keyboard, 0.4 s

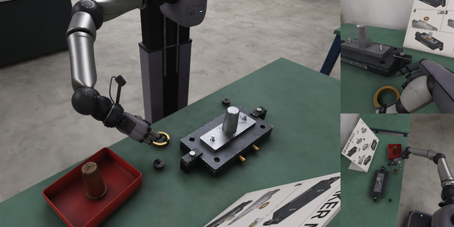R -35 468 488, 56 69 45, 63 0 -78, 47, tips 13 -2 104, 13 80 106, 6 36 62, -8 34 55. Base. Camera 515, 0 64 77, 100 -1 0

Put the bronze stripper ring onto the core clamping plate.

> f1
